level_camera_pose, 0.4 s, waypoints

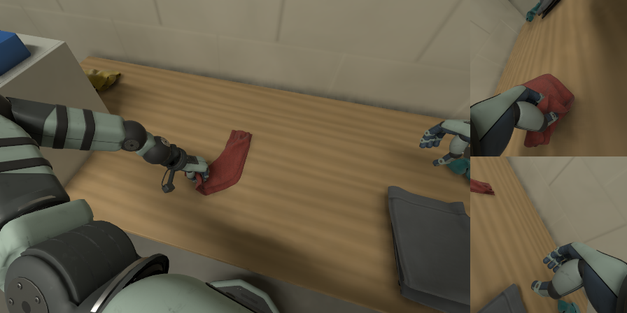R 439 399 294, 0 100 -1, 0 1 100, 36, tips 13 15 104, 18 63 106, 3 63 105, -11 64 102. L -119 621 348, -10 99 -4, -91 -11 -40, 0, tips 14 -37 103, 17 -50 105, 4 -49 105, -11 -45 103. Base. Head 26 54. Camera 652, 0 82 58, 100 0 0
R610600324500600499500501600036t500500500i500500500m500500500r500500500 L470655337490599496409489460000t500500500i500500500m500500500r500500500 B500500500 E500500

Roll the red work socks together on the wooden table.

L473653338469594485416466459000t504469480i499521491m500510495
